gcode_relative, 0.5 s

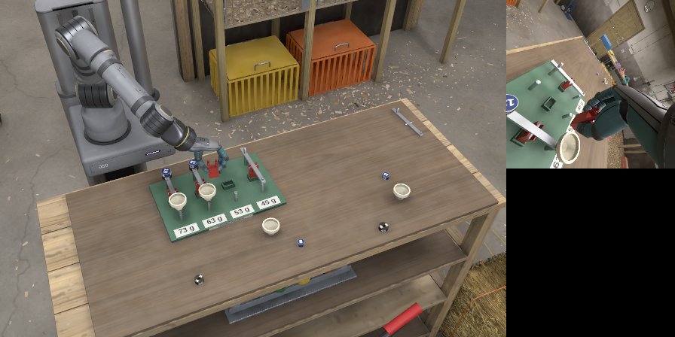R 464 224 155, 17 7 -98, 10 99 9, 21, tips 13 22 104, 20 56 105, 5 56 105. Base. Camera 1419 -42 1160, -65 26 -72, 38 93 -1

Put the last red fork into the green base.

G91 G1 X-21.1 Y28.3 Z-59.4 A-0.3 B-0.2 C5.2 S6.2
